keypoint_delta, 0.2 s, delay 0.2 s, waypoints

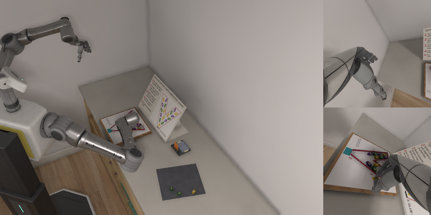R -193 1478 1358, 1 100 -5, -15 5 99, 1, tips 18 39 123, 18 65 124, 7 48 74, -10 45 66. L -490 1054 1631, 0 100 0, -29 0 -96, 104, tips 9 10 133, 25 -112 135, 6 -113 135, -11 -113 131. Base. Camera 1547, 1 68 73, 100 -1 0

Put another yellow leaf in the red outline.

R443509571500501517492499506t500503499i500498500m500499501r500500501 L500500500500499499500499499 B500500500
